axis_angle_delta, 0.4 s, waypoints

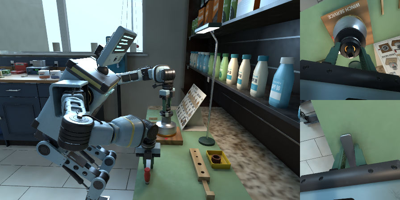R 449 -325 17, 1 14 -99, 100 -1 1, 22. L 548 -3 206, 0 0 -100, 54 84 0, 48. Base. Camera 480 -1055 559, -3 96 -28, 100 4 1

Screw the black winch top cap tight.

right position: 0.0 0.0 0.0; rotation: -0.45 0.25 0.86 0.5; gripper: 0.0
left position: 0.0 0.1 0.0; rotation: -0.01 0.00 -1.00 49.2; gripper: 3.8
base: -0.1 0.0 0.0
